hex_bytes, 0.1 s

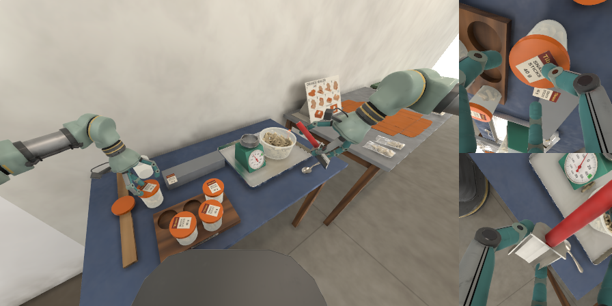R 290 322 394, -43 89 18, 50 7 86, 89, tips 0 -11 147, 68 41 144, -54 42 145. L -328 465 373, 27 96 -8, -91 28 29, 63, tips 0 17 149, 44 -25 146, -44 -25 146. Base. Head 0 40. Camera 1369, 0 65 76, 100 0 0

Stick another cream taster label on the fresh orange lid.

8008008008008008007A88008008008008008008008008008008008008008008009478007FE7F3800800800800800800800800800800800
